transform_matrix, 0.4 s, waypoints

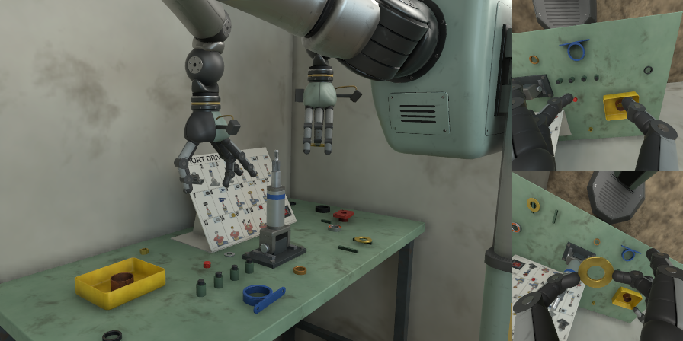R 344 2 330, 1 1 -100, -59 80 0, 43, tips 0 -33 130, 23 78 145, 0 28 131, -23 78 145. L 412 282 265, -1 -1 -100, 9 100 -1, 74, tips 0 47 145, 23 -102 129, 0 -45 147, -23 -100 132. Base. Camera -243 784 423, 70 -69 -16, -70 -71 0
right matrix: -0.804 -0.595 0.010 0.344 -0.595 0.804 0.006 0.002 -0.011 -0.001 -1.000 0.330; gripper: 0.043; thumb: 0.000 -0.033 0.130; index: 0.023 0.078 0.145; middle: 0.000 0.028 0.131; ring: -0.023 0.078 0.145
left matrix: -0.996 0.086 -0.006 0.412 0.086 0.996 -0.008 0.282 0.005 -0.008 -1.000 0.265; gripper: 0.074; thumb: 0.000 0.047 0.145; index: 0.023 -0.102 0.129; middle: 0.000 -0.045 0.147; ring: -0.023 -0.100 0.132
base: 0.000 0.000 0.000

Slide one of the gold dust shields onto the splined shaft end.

right matrix: -0.804 -0.594 0.006 0.347 -0.594 0.804 0.008 0.000 -0.009 0.002 -1.000 0.329; gripper: 0.028; thumb: 0.000 -0.029 0.128; index: 0.023 0.077 0.145; middle: 0.000 0.020 0.128; ring: -0.023 0.077 0.145
left matrix: -0.996 0.086 -0.010 0.415 0.086 0.996 -0.005 0.280 0.010 -0.006 -1.000 0.264; gripper: 0.075; index: 0.023 -0.103 0.129; middle: 0.000 -0.046 0.147; ring: -0.023 -0.103 0.129
base: 0.084 -0.061 0.125
